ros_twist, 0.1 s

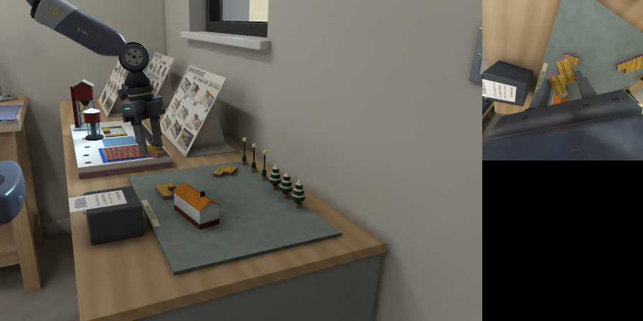R 498 -113 140, 10 -13 -99, 77 64 -1, 51. Base. Camera 303 -1121 452, 39 86 -33, 91 -40 1

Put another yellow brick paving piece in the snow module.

twist: {linear: {x: 0.022, y: 0.267, z: -0.006}, angular: {x: 0.00, y: -0.02, z: -0.35}}
gripper: {position: 0.045}
cmd_vel: {linear: {x: 0.000, y: 0.000}, angular: {z: 0.00}}
